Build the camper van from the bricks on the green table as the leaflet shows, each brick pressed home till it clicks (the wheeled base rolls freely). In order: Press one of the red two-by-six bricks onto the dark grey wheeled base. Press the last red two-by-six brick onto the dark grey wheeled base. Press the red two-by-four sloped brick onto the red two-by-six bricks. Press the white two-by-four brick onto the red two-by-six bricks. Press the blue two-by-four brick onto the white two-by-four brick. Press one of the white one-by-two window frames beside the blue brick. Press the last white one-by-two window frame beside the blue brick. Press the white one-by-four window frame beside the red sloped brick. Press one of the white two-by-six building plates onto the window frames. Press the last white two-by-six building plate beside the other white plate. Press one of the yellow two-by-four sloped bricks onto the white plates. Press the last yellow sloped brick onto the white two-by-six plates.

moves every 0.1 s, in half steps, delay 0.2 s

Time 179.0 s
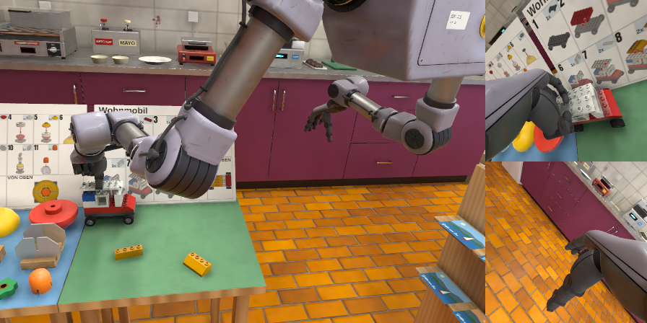C524 R577611560500600500448500586096t515488623i526605624m505606625r484606622l460602603e621571466 L411620458500600500548500412008t514471609i522442610m505455563r488457556l472460551e479561379

L502510501
L499508502
L498506504
hold
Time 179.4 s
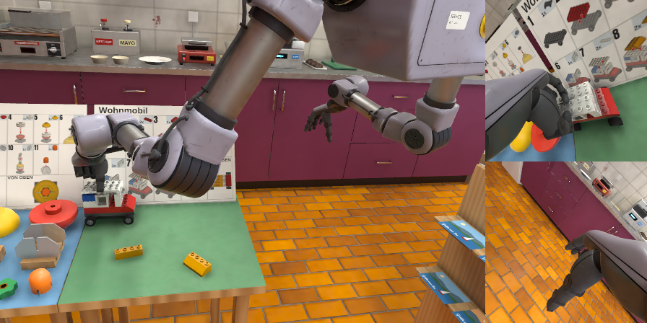C524 R577611560500600500448500586096t515488623i526605624m505606625r484606622l460602603e621571466 L412622458501600498547498412008t514471609i522442610m505455563r488457556l472460551e479562381

L501502503
hold
hold
L500502500
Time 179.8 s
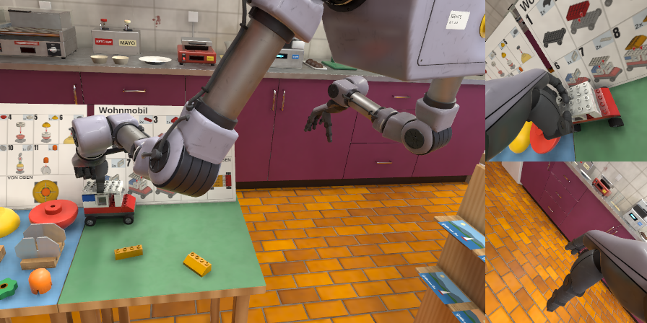C524 R577611560500600500448500586096t515488623i526605624m505606625r484606622l460602603e621571466 L412623459501600499547498412008t514471609i522442610m505455563r488457556l472460551e479562382

hold
L500502500
L500504500
L499504502
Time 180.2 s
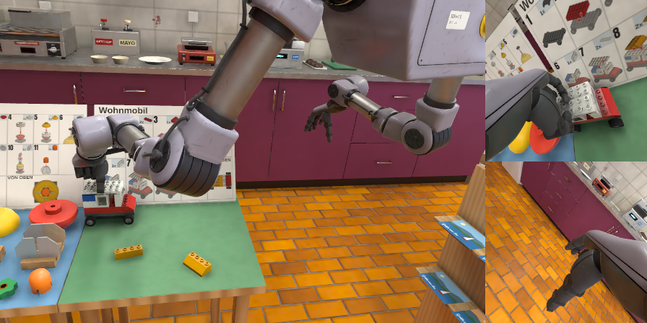C524 R577611560500600500448500586096t515488623i526605624m505606625r484606622l460602603e621571466 L412623459501600499547498412008t514471609i522442610m505455563r488457556l472460551e479562382

L500504504
hold
L501502503
L503502499t506488495
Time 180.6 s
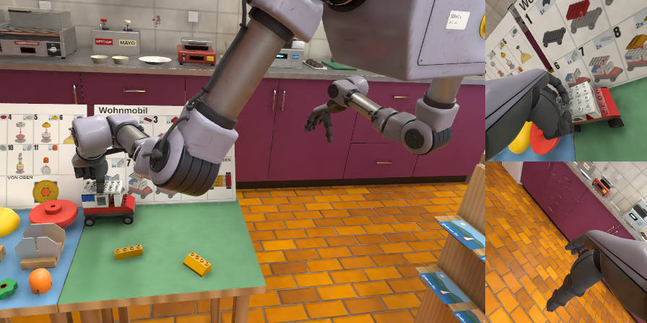C524 R577611560500600500448500586096t515488623i526605624m505606625r484606622l460602603e621571466 L412623459501600498547498412008t514471609i522442610m505455563r488457556l472460551e479562382

L502502496
L502502496
hold
L500502500
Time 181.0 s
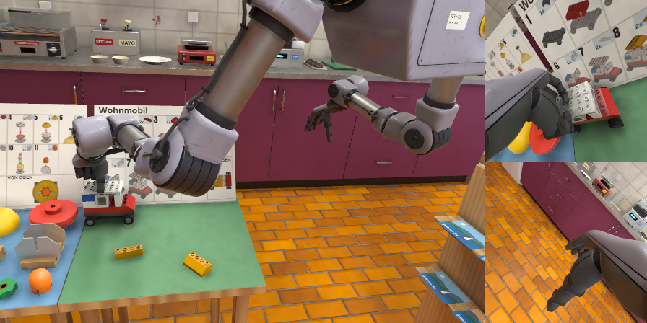C524 R577611560500600500448500586096t515488623i526605624m505606625r484606622l460602603e621571466 L412623459501600499547498412008t514471609i522442610m505455563r488457556l472460551e479562382

L501502503
L502504501
L503506499
hold
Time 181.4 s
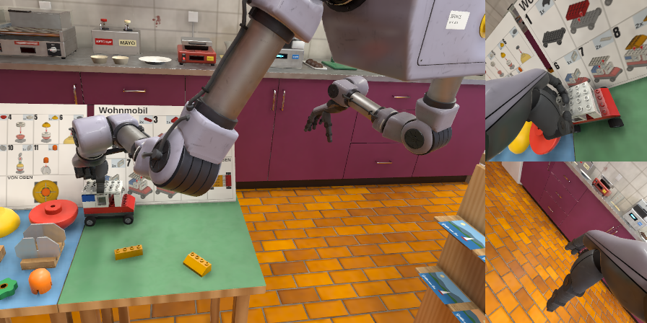C524 R577611560500600500448500586096t515488623i526605624m505606625r484606622l460602603e621571466 L412623459501600498547498412008t514471609i522442610m505455563r488457556l472460551e479562382

L503508497
hold
hold
hold
